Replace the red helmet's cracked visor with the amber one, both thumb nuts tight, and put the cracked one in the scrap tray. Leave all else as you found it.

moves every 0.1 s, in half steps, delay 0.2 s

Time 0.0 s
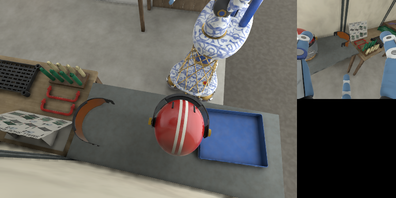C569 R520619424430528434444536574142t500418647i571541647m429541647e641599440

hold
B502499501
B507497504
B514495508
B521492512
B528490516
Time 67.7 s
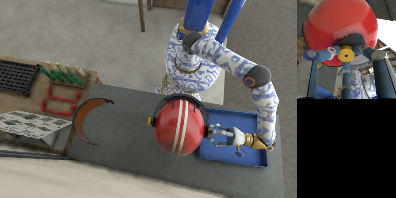C569 R566698285402500519517448584027t500478645i519511646m482510645e601647331

R500500500500500500500
hold
hold
hold
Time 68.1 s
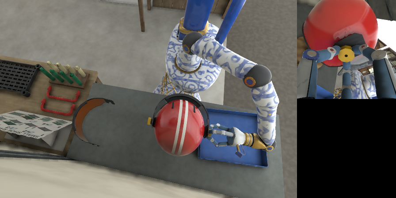C569 R566698285402500519516448584027t500478645i519510646m483511645e601647331

R502500499496500502500t500520490i476483484m522487486
R505500497494500501500t500506498i493494497m507496497
R505500497490500503500t500499500i501500500m499500500
R504498498486500503500t500499500i501500500m499500500
R502498499476500505500t500498500i501500500m499500500
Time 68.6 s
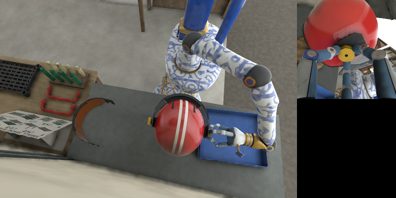C569 R566698285402500519517452586030t500476646i521511646m481512645e602648331

R502500499461500508500t500498499i501501499m499500499
R502500499434500515500t500496499i502502499m497501499
R500500500406500521500e535516525
R498500501392500524500t500498500i503502500m497501500
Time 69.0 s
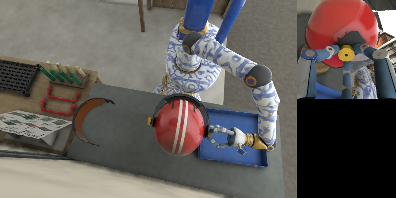C569 R566698285402500519519480596035t500473645i522512646m479513645e603648332

R500500500389500523500t500499501i503502501m497501501
R500500500389500523500m497501502e526516521
R498498501389500523500t500499501
R500500500389500523500t500499501i501501500m498501501
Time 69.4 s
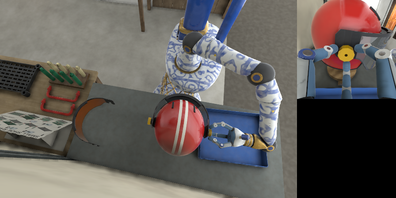C569 R566698285402500520516558580041t500471646i525514646m476514646e610652337

R498500501389500523500
R500500500390500525500e525526524
R500498500388500526500
R500500500389500523500
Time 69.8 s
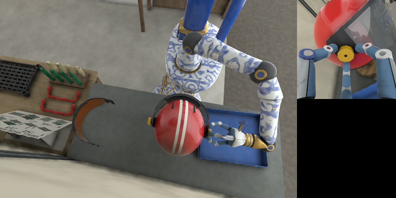C569 R566698285402500519500600502044t500470647i526515646m474515647e615656341

R498500501389500523500
R500500500389500523500e521536521
R500500500390500525500
R500498500390500525500
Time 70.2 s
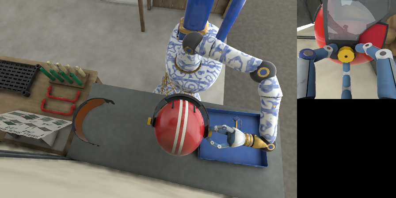C569 R566698285402500519488576436044t500470647i526515646m474515647e619663345

R498500501389500523500
R500500500389500523500
R500500500390500525500
R500500500390500525500
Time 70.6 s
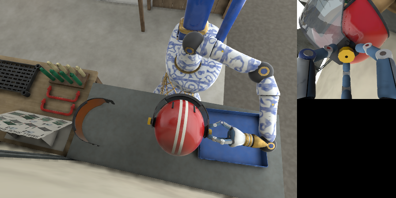C569 R566698285402500519481494402044t500470647i526515646m474515647e622670349

R500500500389500523500
R500498500389500523500
R498498501397500521500
R498500501434500515500
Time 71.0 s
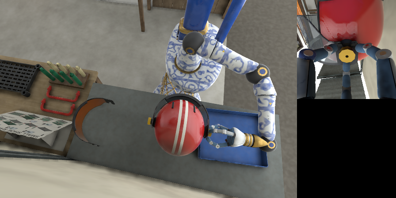C569 R566698285402500519486429431044t500470647i526515646m474515647e623679351

R500500500
R500500500496500502500
hold
hold
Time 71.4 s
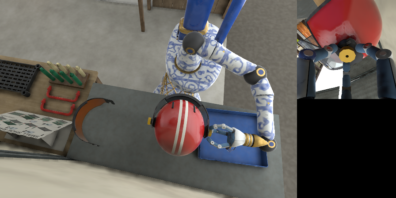C569 R566698285402500519491411455044t500470647i526515646m474515647e624682352

R499500498504500498500t500503500i498499500m503499500
R499500498506500499500t500508500i493496500m508496500
R500498500510500497500t500504500i498498500m502499500
R501498502514500497500t500508497i489494496m511493495
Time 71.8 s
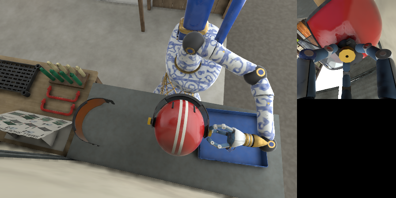C569 R566698285402500519491412453039t500473647i524514646m476514647e623682352

R500500500524500495500t500517492i478487488m523487487
R500500500539500492500t500527485i466481477m534480476e500492500
R500500500566500485500t500527485i466479475m535480474
R501500502594500479500m535481475
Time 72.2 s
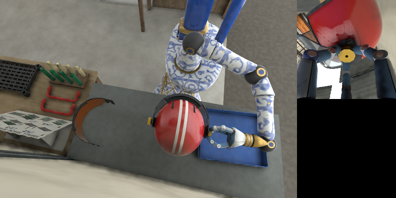C569 R566698285402500519488423438028t500479645i519512645m480511645e623680352

R503500501608500476500i468479476
R503500501610500475500
R502500499610500475500e490464485
R502500499610500475500
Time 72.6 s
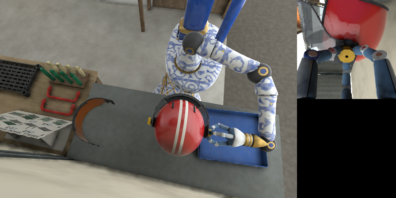C569 R566698285402500519481486403027t500479645i518513645m481511645e622671349

R503502501613500476500
R503502501613500476500i469478476
R503500501611500477500
R503500501610500475500
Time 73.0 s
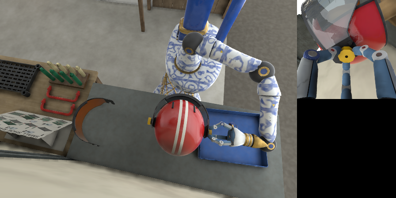C569 R566698285402500519485564424027t500479645i518513645m480511645e620663346

R503500501612502474500e481474480
R503502501612502474500
R503502501611500477500
R503502501611500477500
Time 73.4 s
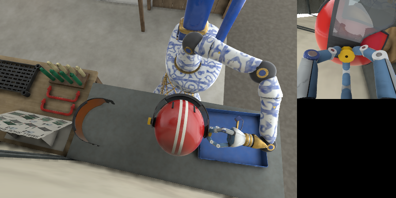C569 R566698285402500520499600495027t500479645i518512645m480510645e615657342

R503500501613500476500
R503500501612500474500
R503500501610500475500i469478476m535482475e480486483
R503500501611500477500
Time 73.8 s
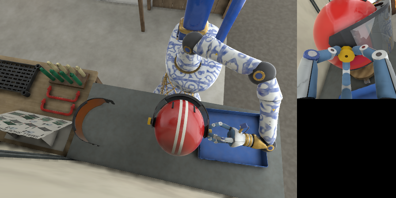C569 R566698285402500519513571569027t500479645i518511645m481510645e610652337

R503500501611500477500
R503500501611502477500
R504500500611502477500
R504500500605500478500
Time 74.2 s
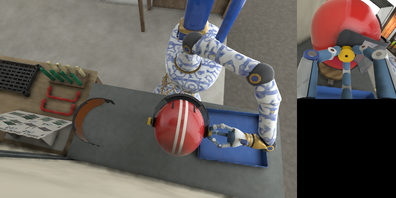C569 R566698285402500519519497598027t500479645i519511645m482511645e605649333

R503498501566500485500
R503498501526500494500
hold
hold
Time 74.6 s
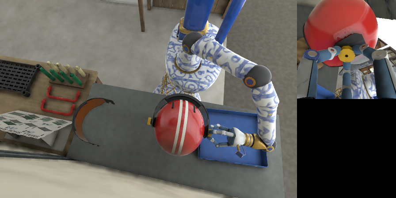C569 R566698285402500519516448584027t500479645i520511645m482511645e602647331

R507500501t500521489i474483483m526485483
R509500500t500507497i491494496m510494496
R509500500t500499500i500500501m500501500
R513500500495500503500t500499500i501501500m499501500
R527500496477498502500t500499499i501501499m499501499e520512513
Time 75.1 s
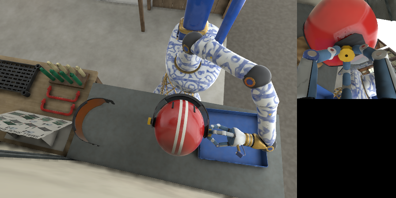C569 R566698285402500519516448584030t500477646i521511646m481511646e602648331

R541496493453494500500t500499499i501501499m498501499e526504521
R552488488429490497500t500495500i505503500m494503500
R553478485414488493500t500493501i506504501m493503501
R534462483407492487500m494503501
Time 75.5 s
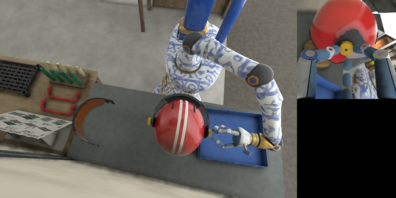C569 R574697283401506514513475596035t500474645i523512646m479513645e606648335

R507448483406496481500t500496501m496502501
R487438482407502474500
R482436482410506470500i501501500
R481436483412512470500
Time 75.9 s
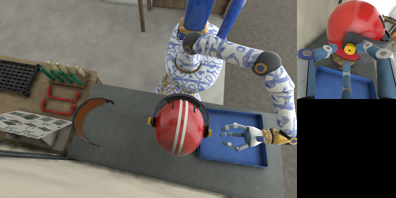C569 R578688279403525501511540591047t500468646i527515647m473516646e606634343

R481436485414516466500e473422549
R480438487415520463500
R481440494416524461500
R480446501419530457500
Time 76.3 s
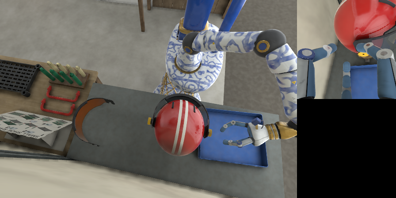C569 R574675275412546488535580549048t500468646i528516647m473516647e600617353

R481452511424534454500
R481456520428538453500
R483462528432540451500
R483468537434544447500
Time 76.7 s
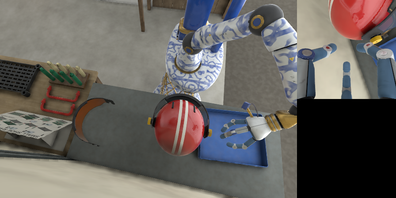C569 R570665277426563477566574491048t500468646i528516647m472516647e590602365

R483472546438546446500
R483478557443550443500
R483482566447554441500
R484488572452556439500
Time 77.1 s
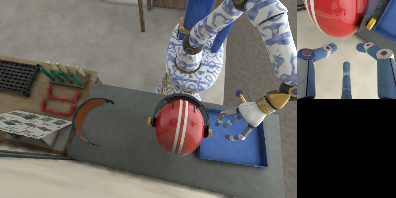C569 R567660286445576466576528442048t500468646i528516647m472516647e571590380

R483490575457558439500
R483490575462562436500e342506550
R483490575468562433500
R484492572474560437500
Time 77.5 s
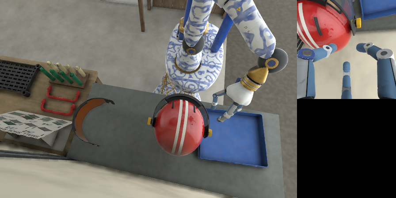C569 R565658301467584457546475415048t500468646i528516647m472516647e538587392

R486492567480556441500
R491494554487546451500
R492494537491534464500e450528540
R496496520498520481500
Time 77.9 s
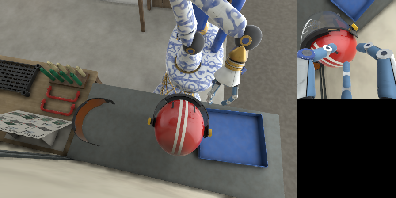C569 R562657316489587452491451413048t500468646i528516647m472516647e516595405

R498498505
hold
hold
hold
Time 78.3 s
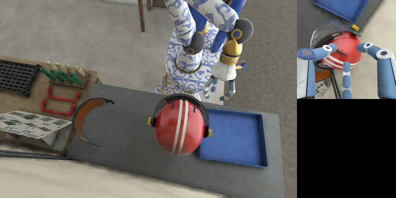C569 R562656317490587452483451414048t500468646i528516647m472516647e513597407

B496496500
B490489500
B483481500
B478475500
